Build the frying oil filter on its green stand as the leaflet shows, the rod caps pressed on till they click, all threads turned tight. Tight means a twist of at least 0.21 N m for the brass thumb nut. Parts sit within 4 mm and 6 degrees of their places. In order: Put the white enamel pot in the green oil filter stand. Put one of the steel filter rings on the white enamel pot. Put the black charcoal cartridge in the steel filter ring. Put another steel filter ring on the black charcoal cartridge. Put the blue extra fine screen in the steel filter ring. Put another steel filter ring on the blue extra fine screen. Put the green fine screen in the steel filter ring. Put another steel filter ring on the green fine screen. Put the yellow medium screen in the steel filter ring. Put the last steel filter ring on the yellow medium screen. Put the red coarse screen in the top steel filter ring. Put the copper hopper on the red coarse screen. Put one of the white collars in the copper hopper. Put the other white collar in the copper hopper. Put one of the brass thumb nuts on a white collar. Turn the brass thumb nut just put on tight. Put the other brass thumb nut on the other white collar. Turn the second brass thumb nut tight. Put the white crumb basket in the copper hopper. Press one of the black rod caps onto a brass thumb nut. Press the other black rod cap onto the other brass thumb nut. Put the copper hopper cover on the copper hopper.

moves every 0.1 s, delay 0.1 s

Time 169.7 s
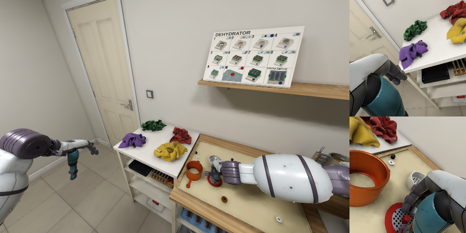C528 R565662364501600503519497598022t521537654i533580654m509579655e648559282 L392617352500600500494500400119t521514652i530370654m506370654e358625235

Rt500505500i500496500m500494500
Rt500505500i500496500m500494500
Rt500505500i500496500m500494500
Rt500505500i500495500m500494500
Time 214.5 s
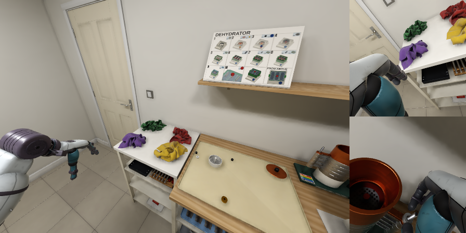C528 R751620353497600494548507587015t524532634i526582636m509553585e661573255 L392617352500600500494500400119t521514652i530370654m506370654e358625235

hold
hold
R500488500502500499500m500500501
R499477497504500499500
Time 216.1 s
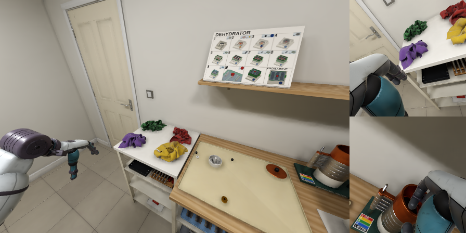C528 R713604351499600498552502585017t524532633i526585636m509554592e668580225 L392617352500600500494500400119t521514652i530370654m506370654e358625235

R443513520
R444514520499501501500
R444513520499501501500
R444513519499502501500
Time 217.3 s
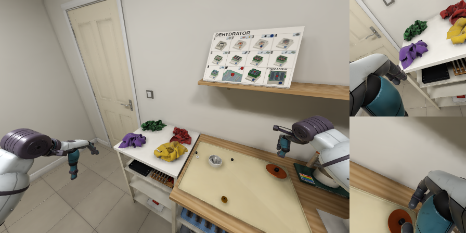C528 R646620374497600497560504580017t524532633i526585636m509554592e656599246 L392617352500600500494500400119t521514652i530370654m506370654e358625236

R444515519499502500500e478515531
R445515519500503500500e477514532
R445516519500502500500e474514531
R444517519499502500500e471516532
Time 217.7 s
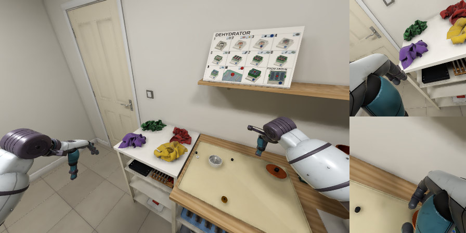C528 R623626381497600497563505577017t524532633i526585636m509554592e647605259 L392617352500600500494500400119t521514652i530370654m506370654e358625235

R445514520499502500500e469513532
R445517519499503500500e468514531
R445516519500503500500e466513530
R444516519500503500500e464512530
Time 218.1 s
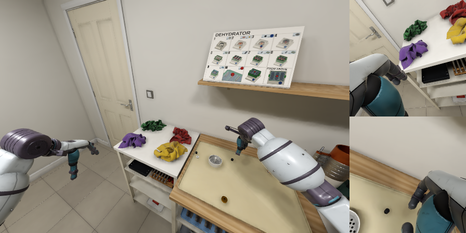C528 R601632389496600496566506575017t524532633i526585636m509554592e634611272 L392617352500600500494500400119t521514652i530370654m506370654e358625236

R445516519500503500500e462511530
R445516519500504501500e461509529
R445519518499504501500e460509527
R445518518e459507526
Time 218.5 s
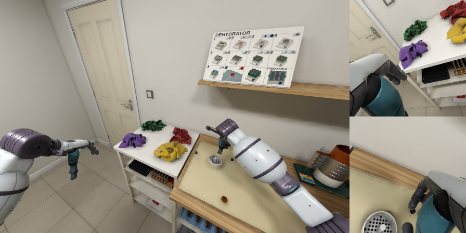C528 R579639396495600495569507572017t524532633i526585636m509554592e619616283 L392617352500600500494500400119t521514652i530370654m506370654e358625236

R446519518e460506524
R450518517e462505520
R460517514e469504515
R472515509
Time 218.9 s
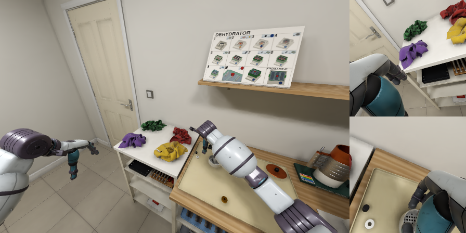C528 R557647403495600494571508570017t524532633i526585636m509554592e603618293 L392617352500600500494500400119t521514652i530370654m506370654e358625235

R486510504
R495504501
R500499501501501500500
hold
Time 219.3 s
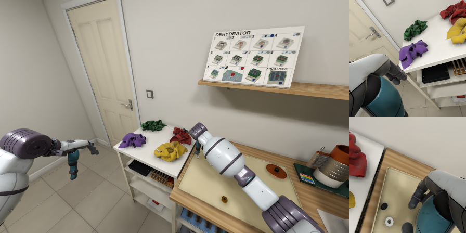C528 R550651406495600495571507570017t524532633i526585636m509554592e596619295 L392617352500600500494500400119t521514652i530370654m506370654e358625235

R500501499500500500500
hold
R500501500
R498510503
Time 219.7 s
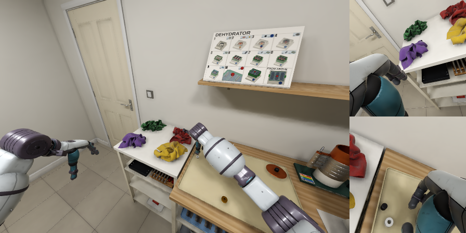C528 R550651406495600495571507570017t524532633i526585636m509554592e596619295 L392617352500600500494500400119t521514652i530370654m506370654e358625235

R496520505
R493529507
R492530508
R494526506
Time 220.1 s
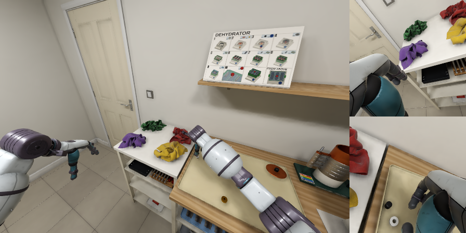C528 R548659408495600495571507570017t524532633i526585636m509554592e592622295 L392617352500600500494500400119t521514652i530370654m506370654e358625235

R497520503e496503499
R498514502
R499512501
R499508500
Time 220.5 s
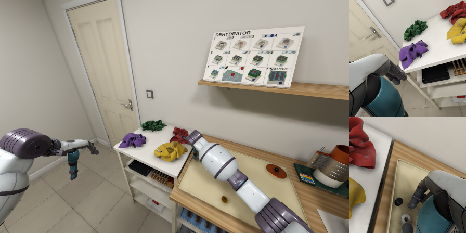C528 R547666409495600495571507570017t524532633i526585636m509554592e591623295 L392617352500600501494501400119t521514652i530370654m506370654e358625236

R500503500
hold
hold
hold
Rt500504500i500496500
